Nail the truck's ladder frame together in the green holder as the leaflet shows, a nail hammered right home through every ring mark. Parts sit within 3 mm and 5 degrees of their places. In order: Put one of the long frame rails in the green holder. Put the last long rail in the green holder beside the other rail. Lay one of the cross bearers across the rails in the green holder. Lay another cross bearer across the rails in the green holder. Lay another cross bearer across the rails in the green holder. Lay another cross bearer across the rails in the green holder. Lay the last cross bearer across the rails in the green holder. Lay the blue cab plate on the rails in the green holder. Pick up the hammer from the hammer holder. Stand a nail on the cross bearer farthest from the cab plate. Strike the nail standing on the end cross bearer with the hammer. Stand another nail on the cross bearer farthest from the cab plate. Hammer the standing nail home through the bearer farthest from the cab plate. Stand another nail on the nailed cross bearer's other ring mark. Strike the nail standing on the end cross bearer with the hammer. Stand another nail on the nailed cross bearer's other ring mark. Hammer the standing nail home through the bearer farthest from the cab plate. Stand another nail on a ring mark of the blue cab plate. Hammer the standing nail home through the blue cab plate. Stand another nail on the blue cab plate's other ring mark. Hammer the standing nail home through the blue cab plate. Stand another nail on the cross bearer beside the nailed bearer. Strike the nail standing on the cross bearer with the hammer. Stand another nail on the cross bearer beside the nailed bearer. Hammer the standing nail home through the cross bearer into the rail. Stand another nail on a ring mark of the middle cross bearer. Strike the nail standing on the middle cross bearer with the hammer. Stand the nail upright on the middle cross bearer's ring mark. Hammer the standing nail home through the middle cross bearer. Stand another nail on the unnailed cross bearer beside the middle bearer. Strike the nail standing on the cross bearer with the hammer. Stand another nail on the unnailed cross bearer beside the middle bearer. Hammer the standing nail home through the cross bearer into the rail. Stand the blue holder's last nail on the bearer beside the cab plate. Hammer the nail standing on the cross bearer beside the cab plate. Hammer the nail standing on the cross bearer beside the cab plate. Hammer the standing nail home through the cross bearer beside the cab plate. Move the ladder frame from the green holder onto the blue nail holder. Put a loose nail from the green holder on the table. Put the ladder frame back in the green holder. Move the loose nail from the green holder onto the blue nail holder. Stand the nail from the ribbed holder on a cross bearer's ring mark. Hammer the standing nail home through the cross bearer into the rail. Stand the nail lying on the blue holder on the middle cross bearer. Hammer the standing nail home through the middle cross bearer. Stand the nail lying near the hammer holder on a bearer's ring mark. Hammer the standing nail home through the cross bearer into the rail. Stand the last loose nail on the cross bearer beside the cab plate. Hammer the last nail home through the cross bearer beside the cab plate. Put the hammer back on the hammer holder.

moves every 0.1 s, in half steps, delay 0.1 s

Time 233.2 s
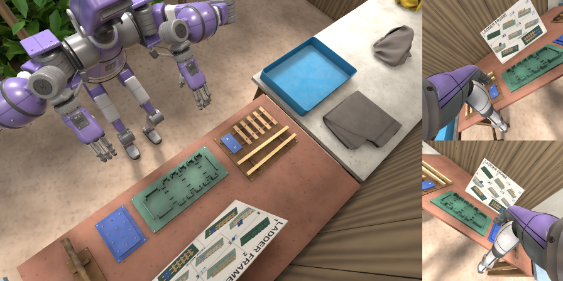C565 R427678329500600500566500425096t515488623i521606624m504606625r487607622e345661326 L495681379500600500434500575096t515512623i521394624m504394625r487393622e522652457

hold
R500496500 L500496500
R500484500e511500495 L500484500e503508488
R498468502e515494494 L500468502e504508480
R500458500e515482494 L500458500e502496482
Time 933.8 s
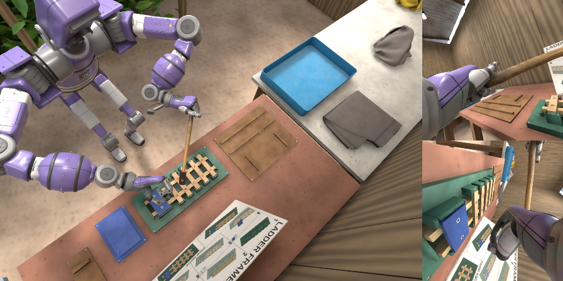C565 R478716293565543438569501572000t517539606i519551608m507543568r490542561e362668311 L504715373567561458430572494000t563403579i522463562m505459552r488459548e491672449

R494506534502464502500
R495506532502464502500
R496508534502464502500
R499508532502466502500
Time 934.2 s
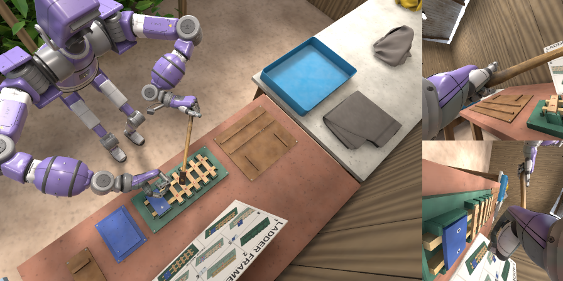C565 R478718301579545458547501588000t517539606i519551608m507543568r490542561e362668311 L504715373567561458430572494000t563403579i522463562m505459552r488459548e491672449

R498506534502464502500
R498508534502464502500
R508514535502466502500
R524520539502468502500
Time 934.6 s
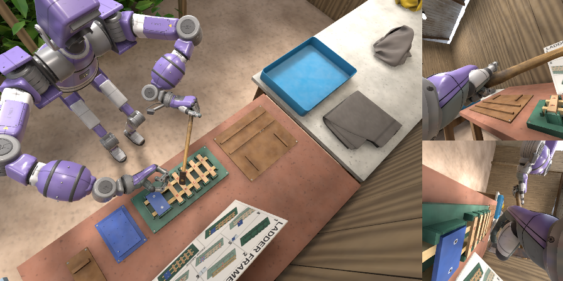C565 R478720309586547480523500597000t517539606i519551608m507543568r490542561e366669311 L504715373567561458430572494000t563403579i522463562m505459552r488459548e491672449

R538528536502476500500
R546534525
R537534514500498500500
R519530508
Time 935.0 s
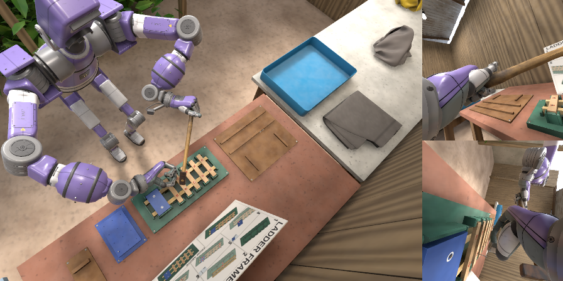C565 R487727315588547490512500599000t517539606i519551608m507543568r490542561e378675313 L504715373567562458430572494000t563403579i522463562m505459552r488459548e491672449

R506522503
R502516500
R500512500
R500510500
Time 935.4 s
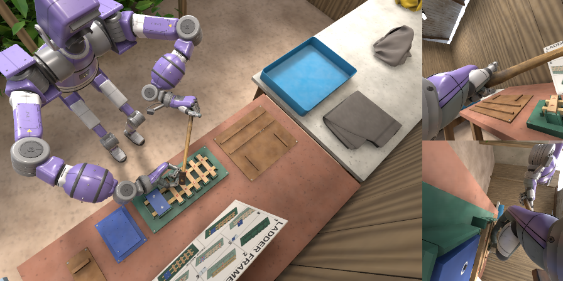C565 R488730315588547490512500599000t517539606i519551607m507543568r490542561e379678314 L504715373567561458430572494000t563403579i522463562m505459552r488459548e491672449

R498510500
Ri500499499
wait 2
Rt501503498i501497499 L499362476447500504500e497462524
Rt501511494i502491494 L498268462413500507500e493436529
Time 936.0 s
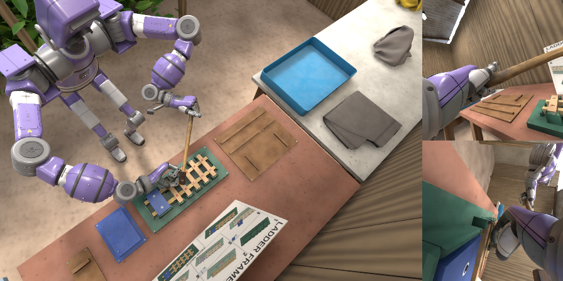C565 R488731315588547490512500599000t517540606i519551607m507543568r490542561e379678314 L504705370566557451430570486000t564404579i521464563m505459552r488459548e490670450

Rt503517489i504485490m500501498r500500499 L499430494472500503500t498499500e498482514
Rt503519488i504483488m500500497r500501497 L502698534564500499500t500502502e505560474
Ri504483488m500500497 L506830551611500494500t501503503e503606438
Rm500500497r500501497 L503786547602502491500e492604427
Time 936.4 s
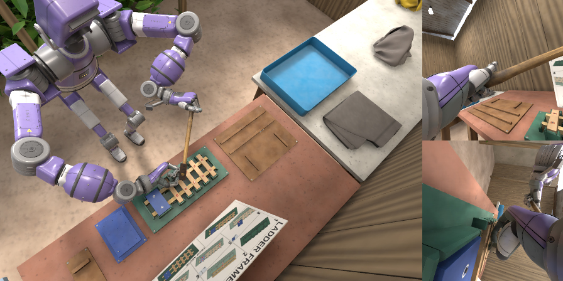C565 R488731316588547490512500599000t517541606i519550607m507544566r490542558e379678314 L505726375567566466431572502000t563403578i522463561m505459552r488459548e491676446

L497556512520500498500e499524488
Rm500501498 L498330478447498508500e508434553
Rt503516489i504485489m500501498r500501498e498504500 L501202452406498510500e499392560
Rt502512492i503489492m500501497r500501498 L497204451401500505500t500501502e492406539
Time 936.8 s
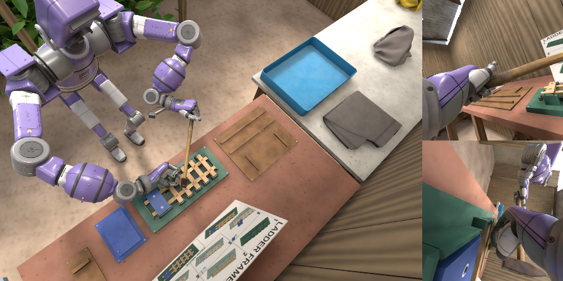C565 R487731316588547490512500599000t517541606i519550607m507545563r490543556e379678314 L505704370566555449430569483000t563403578i522463561m505459552r488459548e491670450

Rt501507495i501493495r500501498 L497442494482500502500e497480508
Rt501502498i501498499m500501497r500501498 L503692530569500495500t502502502e507554477
Rt500499499i500501500m500501500r499500500 L506826551615500493500e503600438
Rm500499503r500499502 L503790549604502491500e492602427
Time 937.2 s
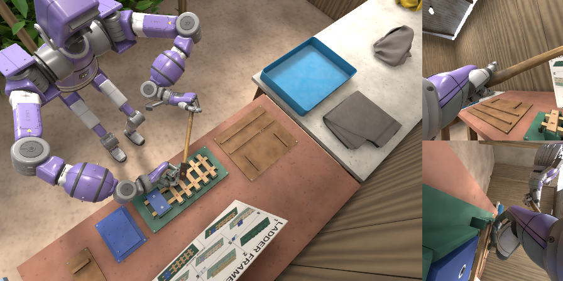C565 R488730316588547490512500599000t517540605i521550606m507546560r490544554e379678314 L505726375567566466431572502000t564403579i522463561m505459552r488459548e491676446

Rm500499505r500498504 L499558512520502498500e499522490
Rm500499505r501498504 L498326478445500508500e506432553
Rm500499504r500499503e500504500 L499198450407498508500e499392560
Rr500499502 L496200449403500505500t499501502e492408539
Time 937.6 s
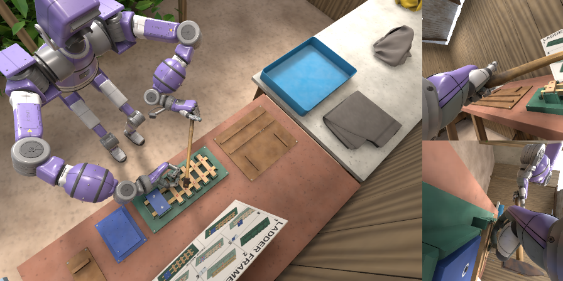C565 R488731316588547490512500599000t517539605i520551606m507544566r490542558e379678314 L505706370567555450430569484000t564403579i522463561m505459552r488459548e491670450

Ri500500501m500500502r500500502 L497434494480500502500e499482512
Rt501504498i501497499 L502696532569500495500t501501501e507556477
Rt502512494i502490494 L507822549612500492500e504598442
Rt502514492i502489493m500500497r500501498 L503784547599502493500e490600426
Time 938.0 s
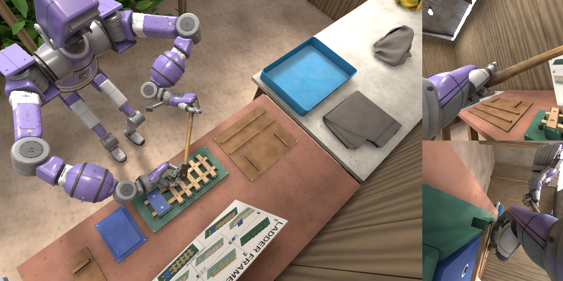C565 R488731316588547490512500599000t517540605i520550606m507544568r490542560e379678314 L505726374568565466431572502000t564403579i522463561m505459552r488459547e491677446

Rt501508495i501493496 L496560514520502500500e499520490
Rt501503498i501498499r500501497 L498348484453500507500e508438551
Rt501499500i501501501m500500497r500501498 L500336478457498505500e504432541
Rm500501499r500500499 L499426488482500500500t499501502
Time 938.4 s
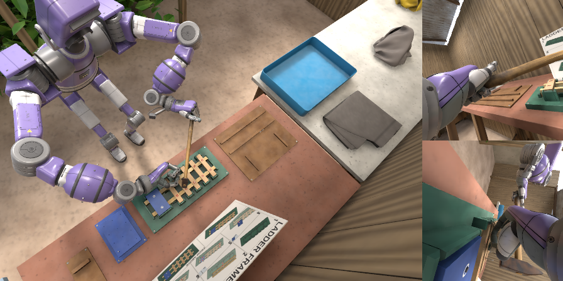C565 R487731316588547489512500599000t517540605i520551606m507544564r490543557e379678314 L504717373567561457430571493000t563402577i522463561m505459552r488459548e491674448

Rt500499500i500501501m500500501r500499501 L500492500t500502502
Rm500500503r500499502 L502496498500500500500t501502501
Rm500499503r500499502 L500498500
Rt501504498i501497499m500500503r500499502
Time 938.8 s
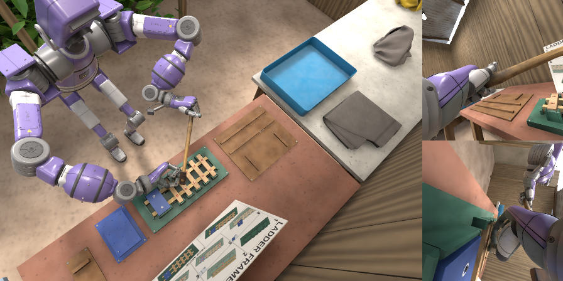C565 R487731316588547490512500599000t517538605i520551606m507544566r490542559e379678314 L504716373567562458431572495000t563403579i522463561m505459552r488459547e491673449

Rt502512494i502491495 L500476496488500501500
Rt503518488i503485489m500500499r500500499e500504500 L501362474445500504500e498462522
Rt502513492i502489493m500500497r500501497 L498282462417500507500t501501501e493442525
Rt501508495i502493496 L497450494477500504500e499488508
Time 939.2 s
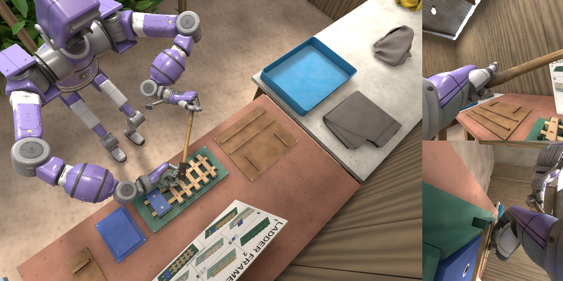C565 R487731316588547490512500599000t517540604i520550606m507544566r490542558e379678314 L504690368566547441429566473000t564403578i522463561m505459552r488459547e490666452

Rt501503498i501497499m500500497r500501497 L502696532565500497500e507560477
Rt500499500i500501501m500500497 L506828551612500492500e503604438
Rt500499500i500502501m500501498r500501499 L503792549601502493500e490604424
Rm500500501r500500502 L499550512516500500500e497520488
